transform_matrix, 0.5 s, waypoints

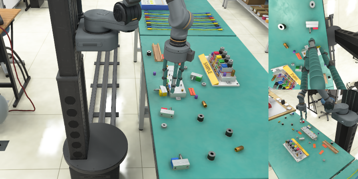R 387 -325 106, -1 0 -100, -90 -44 1, 50. Base. Camera 156 -1263 759, 6 81 -58, 100 -5 3
matrix: 0.437 -0.899 -0.006 0.387 -0.899 -0.437 -0.001 -0.325 -0.002 0.006 -1.000 0.106; gripper: 0.050
base: 0.000 0.000 0.000

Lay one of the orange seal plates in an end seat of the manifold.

matrix: -0.012 -1.000 0.005 0.506 -1.000 0.012 -0.002 -0.229 0.002 -0.005 -1.000 0.044
